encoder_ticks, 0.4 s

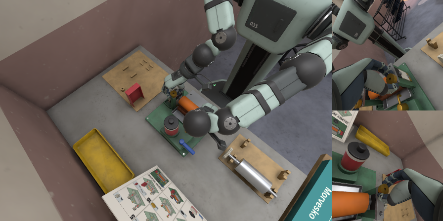R joints 130 -4 46 95 66 -6 34, 542 -81 150, 1 0 -100, 82 -57 1, 23, tips 13 20 104, 20 55 106, 5 57 105, -8 34 55. L joints 104 -1 26 35 -29 -107 -122, 538 89 148, 0 0 -100, 98 22 0, 24, tips 13 -18 105, 20 -54 106, 5 -54 106, -8 -34 55. Torso joints 691. Base. Camera 779 164 715, -26 -34 -90, -72 69 -5
3529,2007,2576,3128,2795,1975,2439,23,13,20,104,20,55,106,5,57,105,-8,34,55,3234,2035,2343,2442,1717,825,664,24,13,-18,105,20,-54,106,5,-54,106,-8,-34,55,691,0,0,2048

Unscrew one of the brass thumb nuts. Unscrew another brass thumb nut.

3529,2007,2576,3128,2794,1974,2439,5,13,32,102,19,48,104,5,49,103,-8,34,52,3233,2036,2343,2441,1717,825,664,6,14,-32,102,19,-49,104,5,-48,103,-8,-34,52,691,0,0,2048
